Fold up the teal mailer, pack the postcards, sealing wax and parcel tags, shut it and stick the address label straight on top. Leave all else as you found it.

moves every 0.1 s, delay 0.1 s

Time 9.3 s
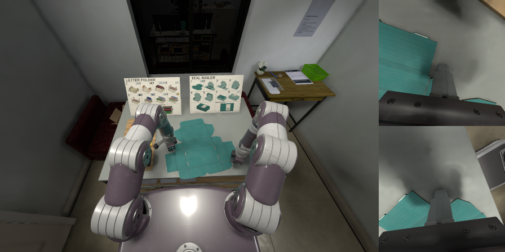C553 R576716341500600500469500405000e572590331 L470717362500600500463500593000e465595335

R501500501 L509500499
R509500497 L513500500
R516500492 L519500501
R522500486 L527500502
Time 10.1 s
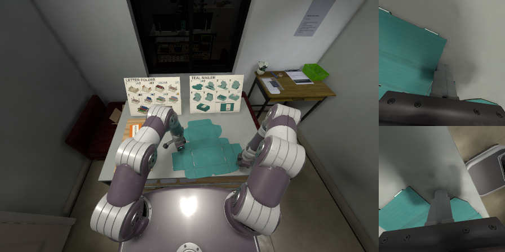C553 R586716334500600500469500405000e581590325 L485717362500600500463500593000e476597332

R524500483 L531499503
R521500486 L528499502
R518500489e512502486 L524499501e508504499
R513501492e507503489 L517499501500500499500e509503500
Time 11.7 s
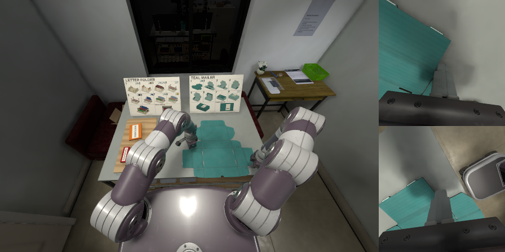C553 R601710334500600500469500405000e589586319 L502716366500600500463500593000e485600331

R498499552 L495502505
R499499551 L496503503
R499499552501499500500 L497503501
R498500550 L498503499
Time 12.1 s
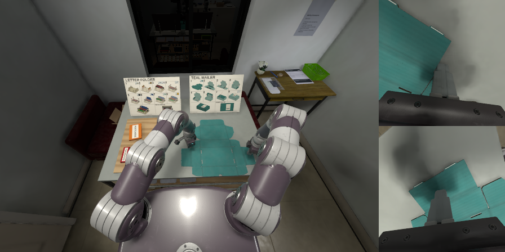C553 R601710355500600499470499405000e584592327 L500717368500600500463500593000e484601331

R498505536
R499511521
R499513509
R499513502
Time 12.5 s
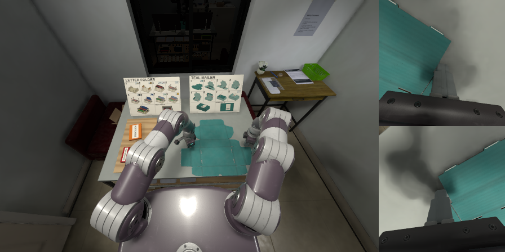C553 R600712372499600499471499404000e581601332 L500717368500600500463500593000e483602331

R500509500
R500505499
R500506499
hold
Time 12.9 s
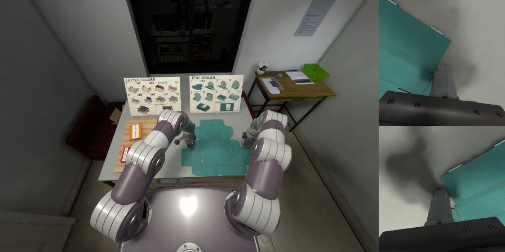C553 R601715373500600500471500404000e581605334 L500717369500600500463500593000e484602332

hold
R500500499 L499496499
R500492499 L499489499
R500477499 L499475500
R499463499 L498465498
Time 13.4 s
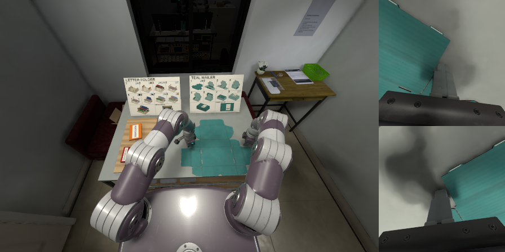C553 R600714373499600500471500404000e581604333 L500715368500600500463500593000e483600331

R496459500 L496461500
R493464502 L495466504
R491478505 L495480508
R490493508 L494493510499501500500
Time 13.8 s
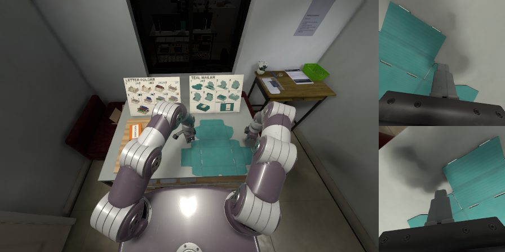C553 R599699374500600500471500404000e579591331 L499701369500600500463500593000e482588329

R493500506 L496500507
L498500502
hold
hold
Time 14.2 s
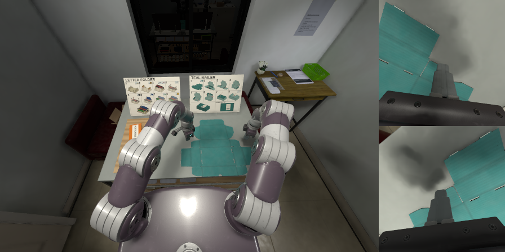C553 R597698375499600500471500404000e577590331 L498699372500600499464501593000e480589329

hold
hold
R499504500 L499505500
R500511499 L499512500
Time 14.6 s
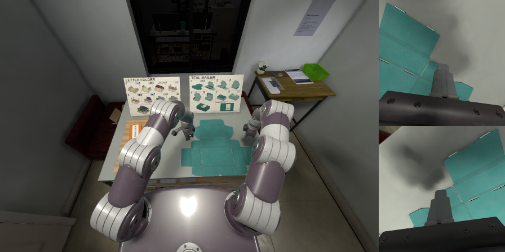C553 R597698376499600500471500404000e577590332 L498699372500600500464501593000e480588330

R500521499 L498521499
R500527499 L498528499
R500527499 L499528500501500500500
R500523499 L499524500
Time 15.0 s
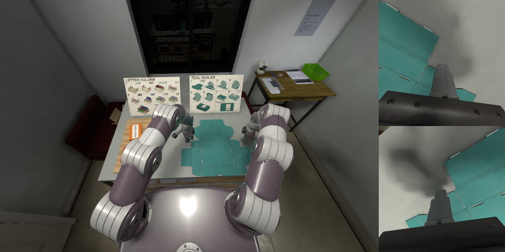C553 R597706376499600500471499404000e578598333 L497708372500600499464501593000e481596332

R500517498 L499518499
R499512498 L499513499
R499508499 L499508499
R499505499 L499506499
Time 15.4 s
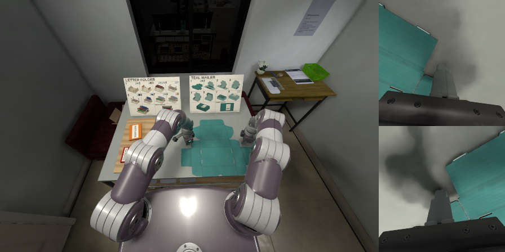C553 R597714376499600500471500404000e578605334 L497716372500600500464500593000e481603332

R499503499
hold
hold
R495503499 L503504499
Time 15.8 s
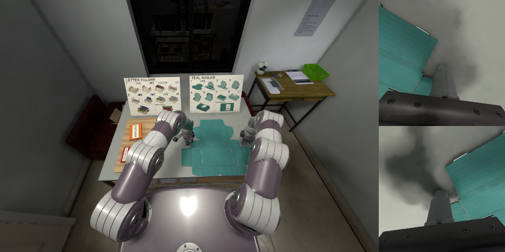C553 R598715377500600500471500404000e579606335 L498717373500600500464500593000e482605334

R491502499 L507503499
R488502498 L512503499
R488502498 L512502499
R491502498 L509502498
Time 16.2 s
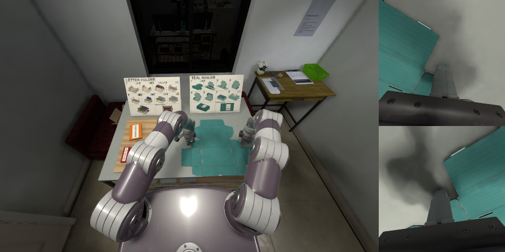C553 R595715376500600500471500404000e578605335 L500717373499600500464500593000e483605333

R492501498 L507501498
R493497498 L507497499
R492491498 L508491499
R488482497 L511481499
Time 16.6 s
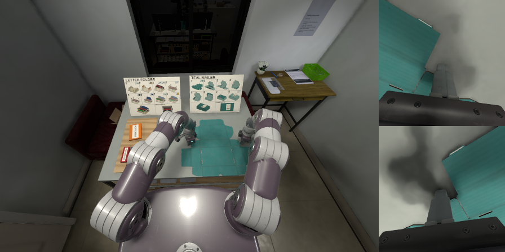C553 R595714376501600500471501404000e577604334 L500717372498600499464500593000e483605332

R482476496 L515474500
R475477495 L522474500
R471482495 L527479501
R468490495 L531486501
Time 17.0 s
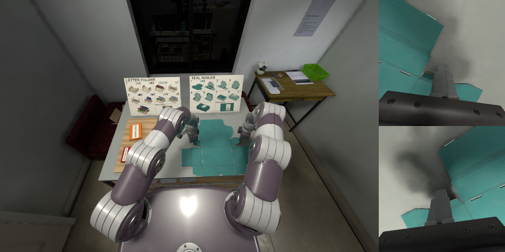C553 R590703377502600502471502404000e574595335 L506706373498600500464499593000e486598331

R469494498 L531492501
R471494499 L529495500
R470498497 L528499499
R470506496 L526506498
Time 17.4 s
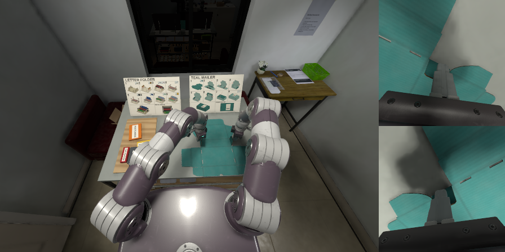C553 R577701375500600500471500404000e566589334 L518703373499600500464500593000e491599327

R474513497 L524513499
R478519498 L520519500
R483521499 L516522501
R489517499 L510518500
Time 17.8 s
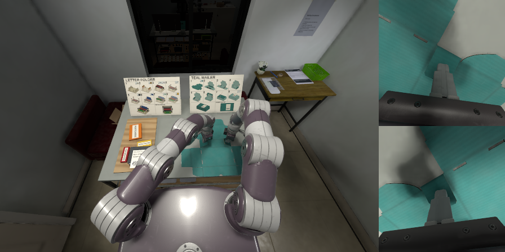C553 R567708375500600500470500404000e560592336 L528710373500600500464500593000e496610326

R494512498 L504513499
R497506498 L500506498
hold
hold
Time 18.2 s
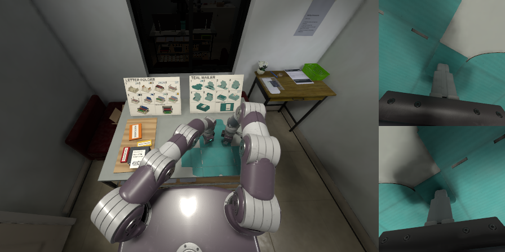C553 R565713375500600500470500404000e559597337 L530714373500600500464500593000e497618326

R498493500 L500494498
R497485500 L501486498
R495473501 L503473498
R494467497 L502466494500499500500
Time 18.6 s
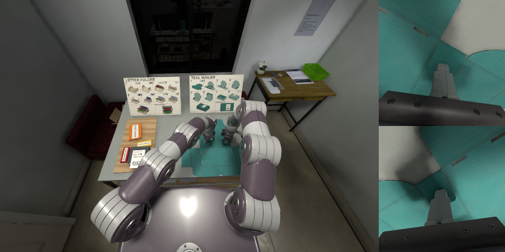C553 R564709375499600500470500404000e558595337 L531711373500600500463500593000e497615325

R500470483 L499470480
R508480467 L493481464
R519492458 L484493455
R527502456 L476502453
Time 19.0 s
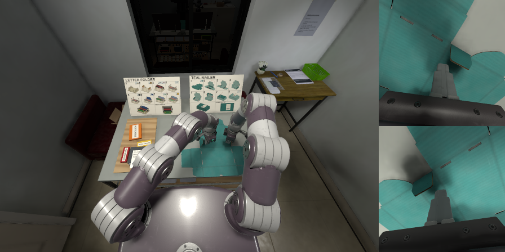C553 R566698366499600500471500404000e559582332 L530700363500600501463499593000e499598322

R532509458 L470509454499499500500
R535512462 L467512458
R536513463 L465513459
R537512462 L466513458
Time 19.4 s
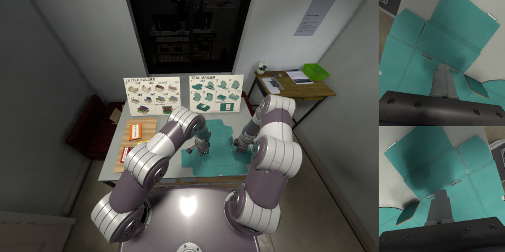C553 R580703350499600500471500404000e569580327 L517704345501600500462500592000e496586318

R537512462 L466513457
R535513463500499499500 L467513459500499500500
R529515469 L473515467
R521517477e515509492 L480517476e503512506
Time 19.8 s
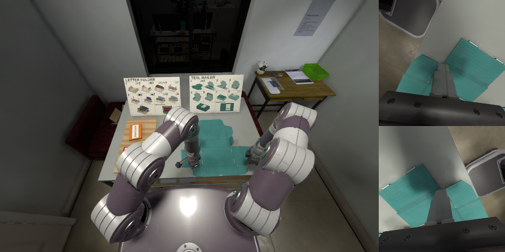C553 R595708335499600500471500404000e584583320 L503710328501600501461500592000e494584317

R512517488 L488517487e505514508
R505515496e509514504 L495514495499500500500e503509504
R500510499 L499510499
R499505499 L500506500
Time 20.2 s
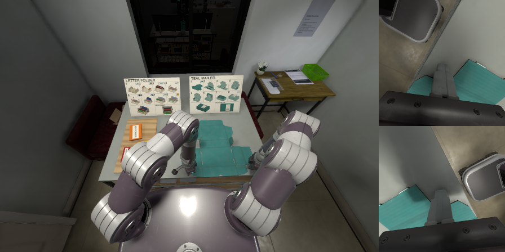C553 R600716330499600500471500404000e590591318 L499718323500600500461500592000e495591318

hold
hold
R495502498 L503505499
R491502497 L508504499
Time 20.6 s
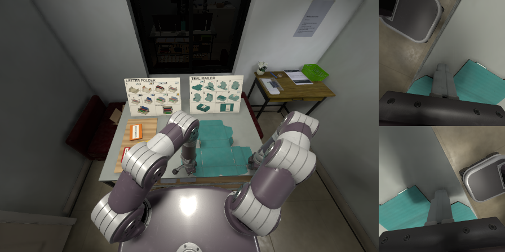C553 R600717331500600500471500404000e591592320 L500718324500600499461500592000e496591319

R487501496 L512503499
R488501497 L512502499
R493501498 L508502498
L507501499
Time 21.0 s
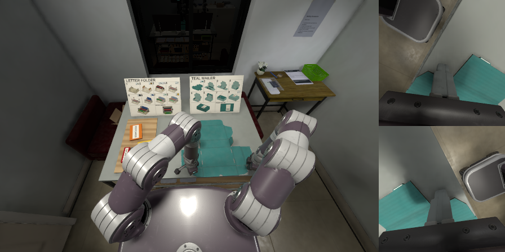C553 R598717330501600501471501404000e590591320 L502718324499600499460501592000e497591317

R493496496 L506497499
R492491496 L507491500
R487483495 L510482500e503484493
R482477495 L514476501e502479489
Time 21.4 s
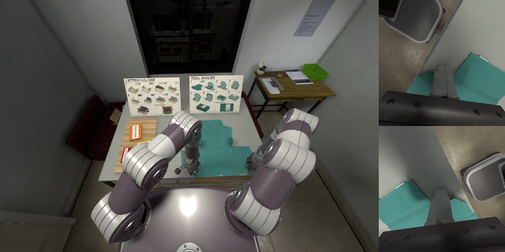C553 R597714330502600502471502404000e588589319 L502715323498600498461501592000e497590317

R475477494 L521476501
R471481494 L527479501
R468488493 L532485502
R471492497 L532491502
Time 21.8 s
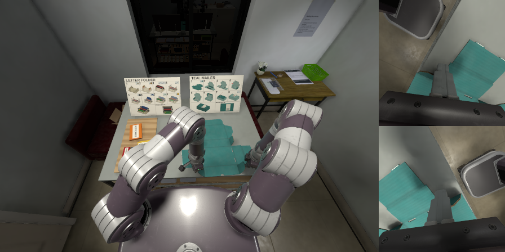C553 R589704329501600501471501404000e583579319 L511705324499600500461500592000e499580313

R472494498e482493510 L530494502e505498495
R471499498e483498514 L528499500e504502496
R471506498e483506514 L526507500
R474513498 L524514500
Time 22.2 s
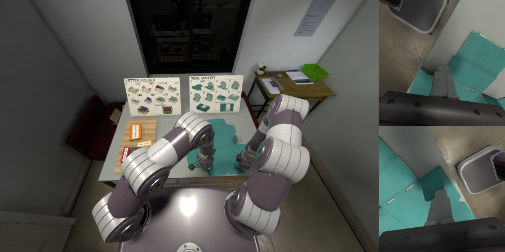C553 R576703328500600500471500404000e574577323 L523704325500600500461500592000e503581308

R479519497 L520519500
R484521498 L516521500
R490517499 L510518499
R494512498 L504512499
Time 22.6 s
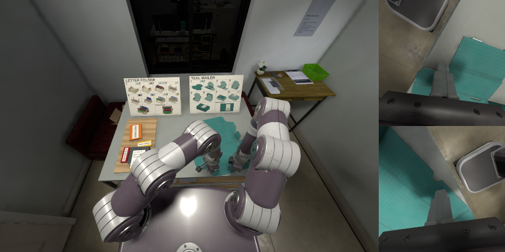C553 R568712328500600500471500404000e568584328 L531713325500600500461500592000e509590307

L501506499
hold
R499499499
hold
hold
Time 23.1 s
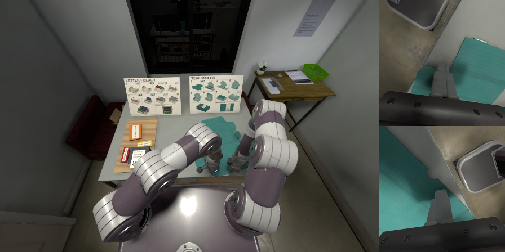C553 R567714328500600500471500404000e567587329 L532715325500600500461500592000e510594307

R500491500 L499498500500499500500
R501482500500499500500 L499495500500498500500
R506472502500497500500 L499492499500496500500
R513467505500496500500 L498490498500495500500
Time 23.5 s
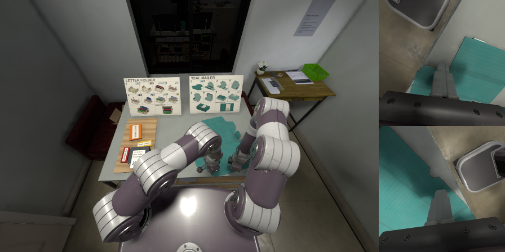C553 R568709328500600500472500404000e567584328 L532714325500600500459500591000e510593307

R519476508500496500500 L498490498500495500500
R523490509500497500500 L498492498500496500500
R525497511500497500500 L498494498500496500500
R526498511500497500500 L497494497500496500500
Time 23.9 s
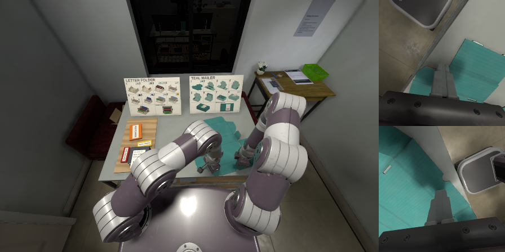C553 R577701332500600500478500403000e572575324 L532710325500600500453500588000e509590307

R527499510500497500500 L495495496500496500500
R528499510500498500500 L494496494500496500500
R530499512500498500500 L493496494500495500500
R536499514500496500500 L492496493500495500500
